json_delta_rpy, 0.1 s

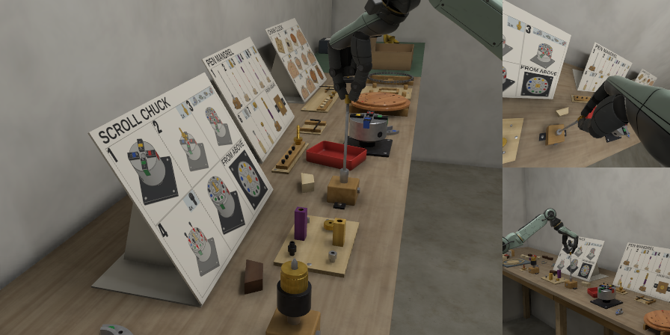R 564 -346 236, 0 0 -100, 59 -81 0, 0, tips 20 43 148, 22 68 150, 8 53 81, -14 50 72. Base. Camera 768 598 468, -1 -92 -38, -100 2 -2

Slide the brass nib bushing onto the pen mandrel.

{"arm": {"position": {"x": 0.0, "y": 0.0, "z": -2.3}}}
